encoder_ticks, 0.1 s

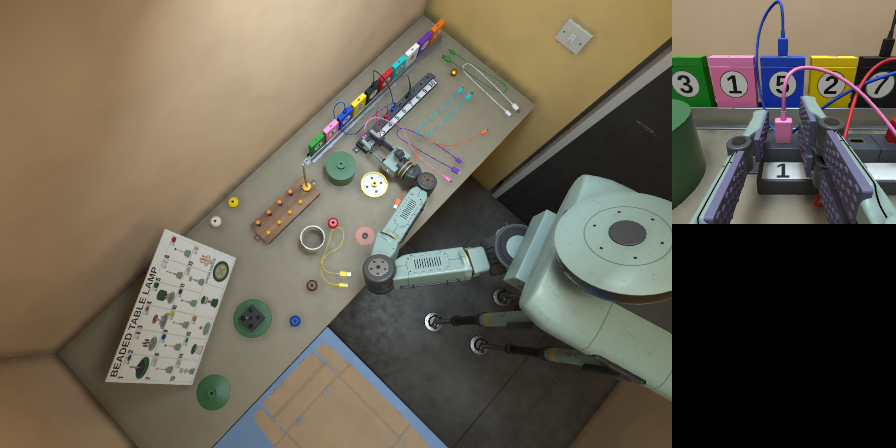R joints -43 85 114 135 18 -79 77, 750 -188 68, 97 -25 -8, -25 -97 0, 27. Torso joints 606. Base. Camera 564 418 1440, 10 -21 -97, -87 -49 1
1553,3020,3342,3581,2257,1145,2929,27,606,0,0,2048

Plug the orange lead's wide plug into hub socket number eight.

1539,3050,3326,3634,2191,1127,2966,27,606,0,0,2048
